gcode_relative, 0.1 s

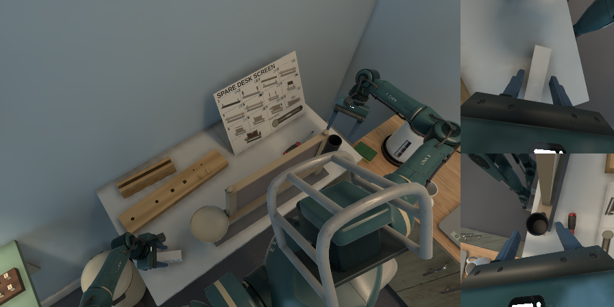R 345 -456 245, -21 48 -85, 91 41 1, 72. L 374 298 43, -19 -37 -91, -89 46 0, 52. Base. Camera 14 256 1220, 42 -29 -86, -56 -83 0

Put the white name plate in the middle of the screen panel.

T2 G91 G1 X-0.7 Y-2.5 Z-4.9
